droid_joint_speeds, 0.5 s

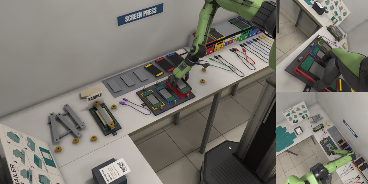R joints -59 79 115 -35 76, 265 -433 62, -14 -16 -98, 99 -5 -13, 66, tips 15 4 125, 24 86 126, 6 86 126, -10 43 56. Torso joints 804. Base. Camera 1077 430 1128, -37 -61 -70, -85 53 -1

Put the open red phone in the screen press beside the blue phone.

[0.03, -0.04, -0.10, 0.18, -0.08, 0.47, 0.000, 0.000, 0.000, 0.000, 0.000, 0.000, 0.000, 0.000, 0.000, 0.000, 0.000, 0.000, -0.003, 0.000, 0.000, 0.000]
